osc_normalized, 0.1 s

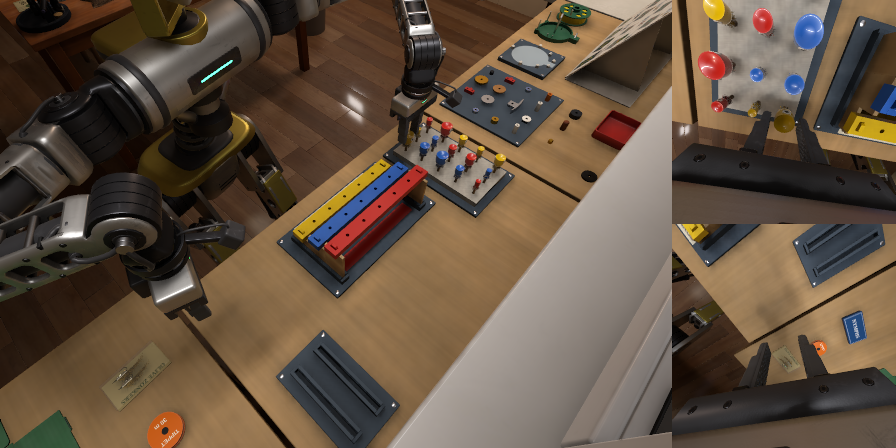R 340 -300 1023, 0 0 -100, 90 -44 0, 40. L 356 307 879, 0 0 -100, -15 -99 0, 36. Base. Camera 635 -351 1527, -34 44 -83, 81 59 -2

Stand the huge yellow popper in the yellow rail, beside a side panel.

[0.000, 0.000, 0.000, 0.000, 0.000, 0.000, 0.28, 0.003, -0.001, -0.002, 0.000, 0.000, 0.000, 0.34, 0.000, 0.000, 0.000]
